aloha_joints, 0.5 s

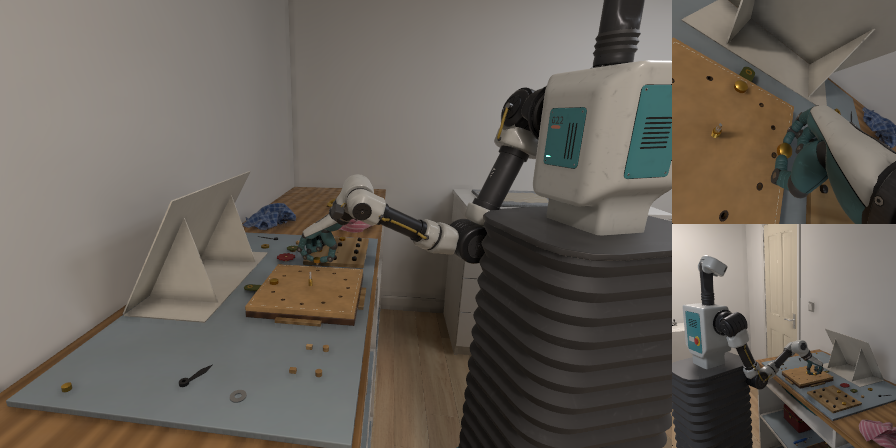R joints 17 0 100 -18 -83 27, 513 -282 62, 0 0 -100, 87 -50 0, 8, tips 17 30 107, 18 62 108, 6 45 63, -10 42 56, -22 42 51. Torso joints 391. Base. Camera 635 620 434, -18 -94 -28, -98 19 0
[0.304, 0.000, 1.740, -0.311, -1.453, 0.468, 0.09, 0.017, 0.030, 0.107, 0.018, 0.062, 0.108, 0.006, 0.045, 0.063, -0.010, 0.042, 0.056, -0.022, 0.042, 0.051, 0.391, 0.000, 0.000, 0.000]

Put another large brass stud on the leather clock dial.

[0.291, -0.001, 1.724, -0.313, -1.425, 0.479, 0.00, 0.017, 0.035, 0.104, 0.019, 0.055, 0.105, 0.006, 0.045, 0.063, -0.010, 0.042, 0.056, -0.022, 0.042, 0.050, 0.391, 0.000, 0.000, 0.000]
